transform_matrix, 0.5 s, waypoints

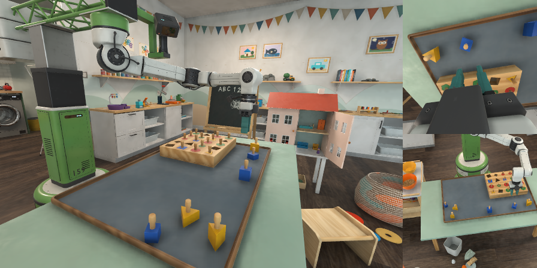R 860 227 879, 0 0 -100, 0 -100 0, 32. Base. Camera 1018 -572 1050, -41 88 -24, 90 43 3
matrix: 1.000 0.003 -0.005 0.860 0.003 -1.000 -0.001 0.227 -0.005 0.001 -1.000 0.879; gripper: 0.032
base: 0.000 0.000 0.000

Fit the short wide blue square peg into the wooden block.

matrix: 0.994 -0.113 0.007 0.903 -0.113 -0.994 0.003 0.231 0.007 -0.004 -1.000 0.858
